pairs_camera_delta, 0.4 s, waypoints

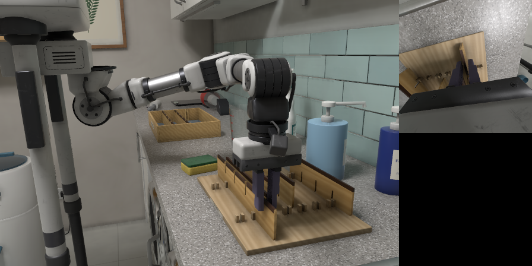R 121 126 594, 3 97 25, -97 9 -22, 14. Base. Camera 1248, -3 -97 -24

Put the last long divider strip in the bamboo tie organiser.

position x=+0 y=+7 z=+2 | base forward=+0 left=+0 turn_left=+0.0
